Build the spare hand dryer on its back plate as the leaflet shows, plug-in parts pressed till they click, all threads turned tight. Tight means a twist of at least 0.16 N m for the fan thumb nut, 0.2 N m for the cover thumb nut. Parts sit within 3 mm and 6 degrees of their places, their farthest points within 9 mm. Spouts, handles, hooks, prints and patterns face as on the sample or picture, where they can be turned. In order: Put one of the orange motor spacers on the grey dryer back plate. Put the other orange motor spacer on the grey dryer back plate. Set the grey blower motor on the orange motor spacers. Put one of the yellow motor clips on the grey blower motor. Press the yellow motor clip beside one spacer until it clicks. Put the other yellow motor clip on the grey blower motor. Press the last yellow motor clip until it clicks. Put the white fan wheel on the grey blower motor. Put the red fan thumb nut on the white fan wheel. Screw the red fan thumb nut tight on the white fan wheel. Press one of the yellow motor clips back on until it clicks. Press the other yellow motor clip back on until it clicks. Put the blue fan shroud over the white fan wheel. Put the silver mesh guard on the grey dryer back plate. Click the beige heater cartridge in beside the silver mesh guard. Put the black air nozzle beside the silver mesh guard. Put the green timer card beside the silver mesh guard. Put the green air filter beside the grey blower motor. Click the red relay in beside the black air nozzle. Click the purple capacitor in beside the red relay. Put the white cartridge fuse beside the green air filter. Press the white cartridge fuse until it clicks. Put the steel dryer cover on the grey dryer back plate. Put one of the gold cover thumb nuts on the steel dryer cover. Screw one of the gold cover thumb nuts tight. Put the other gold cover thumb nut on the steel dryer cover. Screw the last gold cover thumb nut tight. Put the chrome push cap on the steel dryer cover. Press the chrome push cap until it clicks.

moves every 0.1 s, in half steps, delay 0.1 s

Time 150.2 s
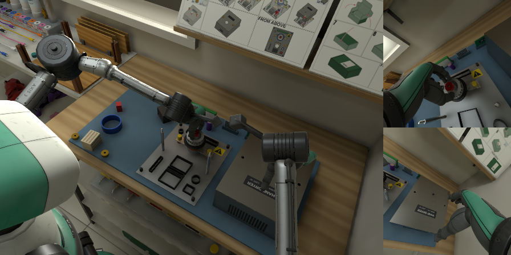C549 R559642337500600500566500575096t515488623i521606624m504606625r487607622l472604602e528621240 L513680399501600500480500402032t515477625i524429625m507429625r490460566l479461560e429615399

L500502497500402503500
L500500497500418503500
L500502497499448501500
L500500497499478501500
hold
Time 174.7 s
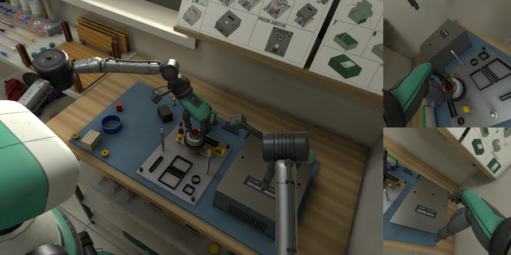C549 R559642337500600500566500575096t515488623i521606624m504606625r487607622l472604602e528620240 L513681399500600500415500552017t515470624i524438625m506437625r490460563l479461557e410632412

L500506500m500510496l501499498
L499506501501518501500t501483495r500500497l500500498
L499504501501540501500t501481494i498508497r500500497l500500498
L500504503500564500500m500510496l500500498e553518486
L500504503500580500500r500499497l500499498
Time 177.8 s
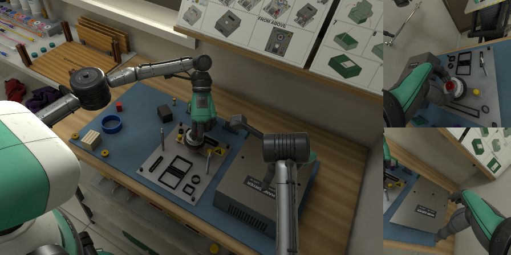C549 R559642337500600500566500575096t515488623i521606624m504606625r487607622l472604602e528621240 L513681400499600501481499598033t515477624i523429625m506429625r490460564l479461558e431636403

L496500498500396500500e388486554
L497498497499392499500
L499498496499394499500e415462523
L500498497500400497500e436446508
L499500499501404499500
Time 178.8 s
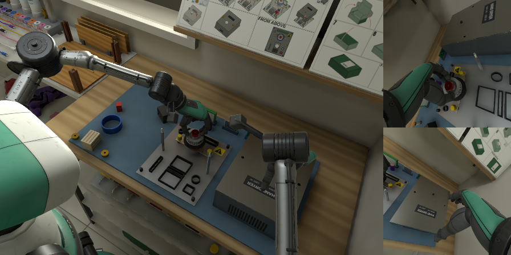C549 R559642337500600500566500575096t515488623i521606624m504606625r487607622l472604602e528620240 L513681399499600500406499465033t515477624i523429625m506429625r490460566l479461559e409617409

L501500499503396500500
L504498499503392500500e583476457
L504498499501394501500
L501498499501408501500
L499500499500426503500e562500461
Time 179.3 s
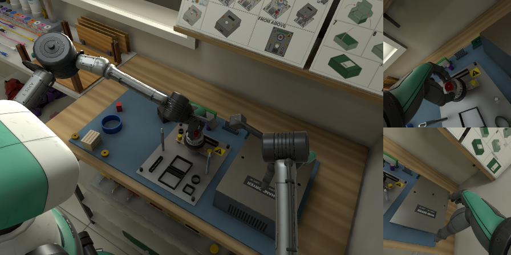C549 R559642337500600500566500575096t515488623i521606624m504606625r487607622l472604602e528620240 L513681399501600500471500404033t515477624i523429625m506429625r490460566l479461559e427614399

L499500499499456501500
L499498499500482500500
L499500499
Lt500499500i500501500m500502500
Lt500496500i500503500m500504500
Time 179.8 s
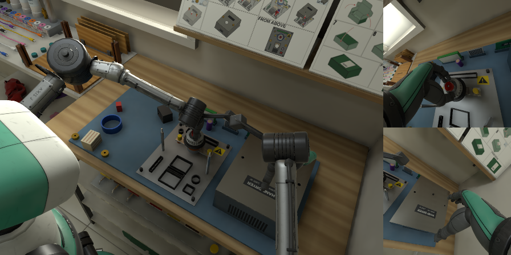C549 R559642337500600500566500575096t515488623i521606624m504606625r487607622l472604602e528620240 L513681399500600500498500400033t515477624i523429625m506429625r490460566l479461559e432613396

Lm500504500
Lt500496500i500503500m500504500
Lt500497500i500503500m500504500
Lt500497500i500503500m500504500
Lt500497500i500503500m500504500
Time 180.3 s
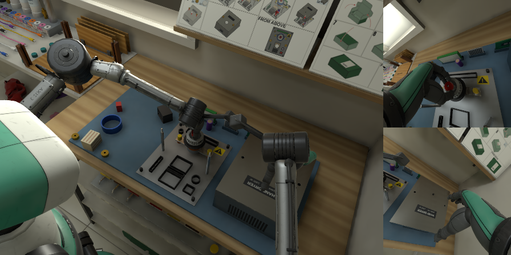C549 R559642337500600500566500575096t515488623i521606624m504606625r487607622l472604602e528620240 L513681399500600500497500400023t515472624i523433625m506435625r490460566l479461559e432613396

Lt500497500i500503500m500499500
Lt500501500i500503500m500499500
Li500503501
Li500504500
Li500505500
Lt500497499i500502499m500502499
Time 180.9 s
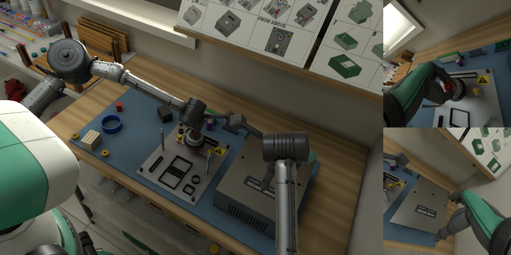C549 R559642337500600500566500575096t515488623i521606624m504606625r487607622l472604602e528620240 L513681399500600500497500400021t515473624i524437626m506435625r490460566l479461559e432613396

Lt500491499i499503499m500504499r500500498l500499499
Lt500490498i499503499m500504499r500500497l501500497
L499502499t500490498i499505499m500504499
L497504500t501490497i499507498m499505498r500500497l501499497
L499506501500506500500t501488496i499508497m499506497r500500497l501499497
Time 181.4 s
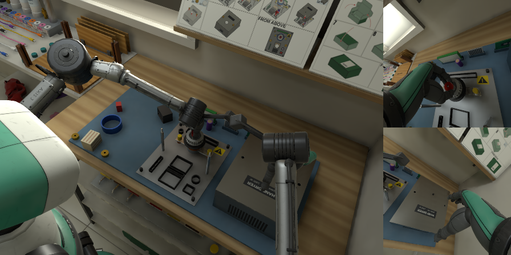C549 R559642337500600500566500575096t515488623i521606624m504606625r487607622l472604602e528620240 L513681399500600500497500400018t515470624i523438626m507436625r490460563l479461557e432614396

L499504501499512501500t501486496i499508497m499507497
L497504500499514501500t501484495i499508497r500500497l500500498
L497504500500514500500t501482495i499509497m500507498l500500498
Lr500499497l500500498
Ll500499498
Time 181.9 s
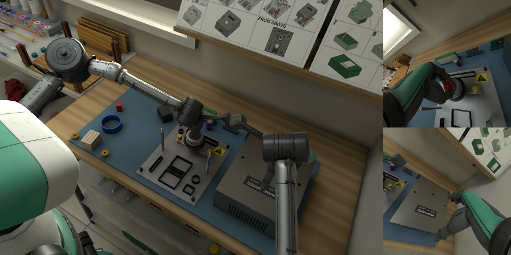C549 R559642337500600500566500575096t515488623i521606624m504606625r487607622l472604602e528620240 L513681399500600500488500401016t516470624i524440625m506438624r490460559l479460553e430613397

Lt500482494i498509497m500507497
Lr500499499
L499504501499502501500t500480493i498510496m500509496l500499499
L499502501499516501500t501474490i498513495m500511495r499499499
L499502501500530500500t501473490r499499499
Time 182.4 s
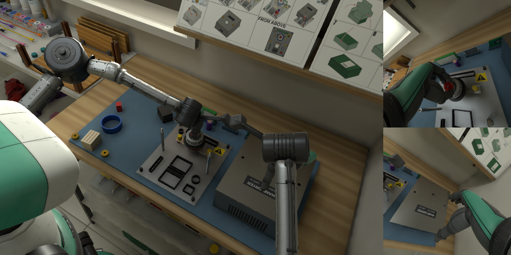C549 R559642337500600500566500575096t515488623i521606624m504606625r487607622l472604602e528620240 L513681399500600500483500401016t516470624i524440625m506438624r490459557l478459551e429614398

L497502500500536500500t501472489i497514495m499513495
L497502500500536500500r500499499
L497502500500526500500
hold
hold
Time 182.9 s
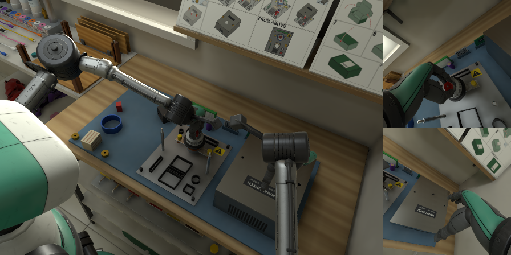C549 R559642337500600500566500575096t515488623i521606624m504606625r487607622l472604602e528620240 L513681399500600500460500408015t516469624i523439625m506438624r490457556l478458551e423614402

L499502501500516500500e486496505
L497502503500532500500
L496502501500540500500
L496502501499536501500
L499502501499524501500t497473489i498516494m500511495r500499500
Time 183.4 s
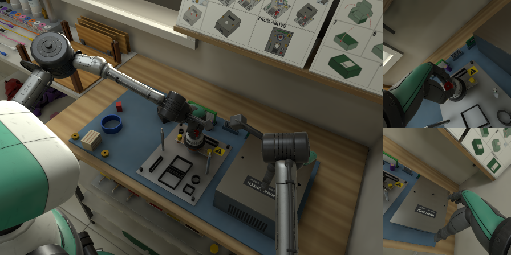C549 R559642337500600500566500575096t515488623i521606624m504606625r487607622l472604602e528621240 L513681399500600501442501418015t519469624i523439625m506439624r490457556l478458551e419614404

hold
hold
Lt495473489
L497502500500504500500
L497502500500516500500t494473489
L499502501500530500500e477506511
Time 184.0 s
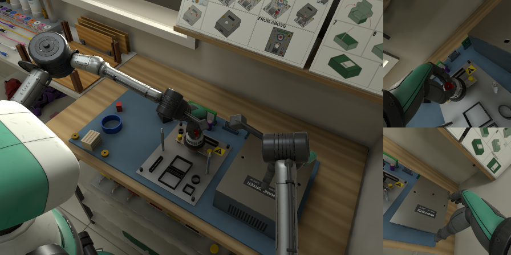C549 R559642337500600500566500575096t515488623i521606624m504606625r487607622l472604602e528621240 L513681399500600500435500424015t519469624i523439625m506439624r490457556l478458551e416615406

L499502501500538500500
L499502501500538500500t493473489
L499502501500526500500
Lt491473489
hold
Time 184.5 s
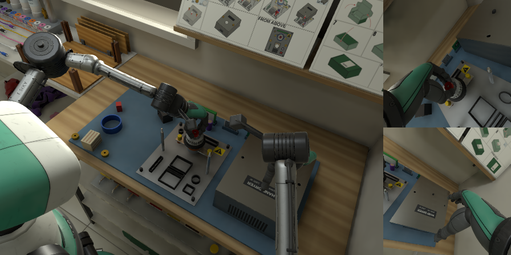C549 R559642337500600500566500575096t515488623i521606624m504606625r487607622l472604602e528621240 L513681399500600501418500443015t520469624i523438625m506439624r490457556l478458551e411617408

hold
L499502501500514500500
L499502501500526500500t490473489e486502505
L499502501499532499500
L499502501499530499500
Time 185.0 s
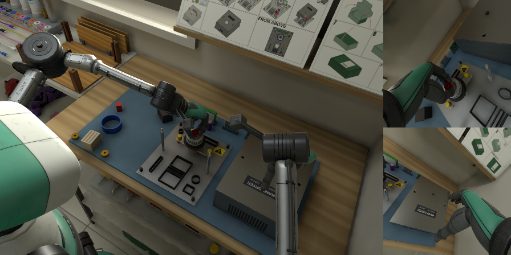C549 R559642337500600500566500575096t515488623i521606624m504606625r487607622l472604602e528620240 L513681399500600501412500452015t519469624i523438625m506439624r490457556l478458551e409618409

L499502501500520500500t488473489
hold
hold
Lt487475489i498515495m501512495
L498500504500504500500
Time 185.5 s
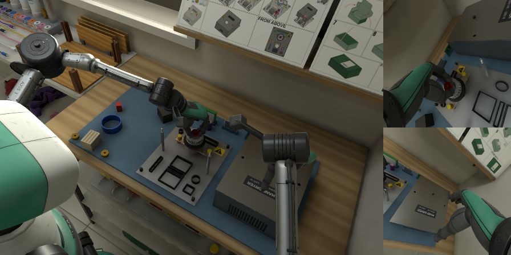C549 R559642337500600500566500575096t515488623i521606624m504606625r487607622l472604602e528620240 L513681399500600501408500461014t519468624i523439625m505438625r490457556l478458551e408619409

L498500504500514500500
L497502503500524500500
L499502501500530500500
L500500500500528500500
L500500500500520500500t498475490i497515494
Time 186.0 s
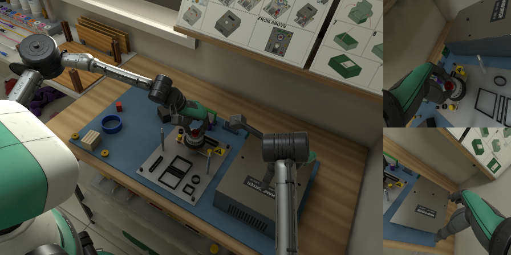C549 R559642338500600500566500575096t515488623i521606624m504606625r487607622l472604602e528620240 L513681399500600501403500476014t508468623i525439626m506439624r490457556l478458551e406621411

Lt507480493i496515494m499508496
Lt515488497i497512495m499506497
Lm499506497
Lt515490497
Lt513497500i497506497m500501499r500501502l500501501
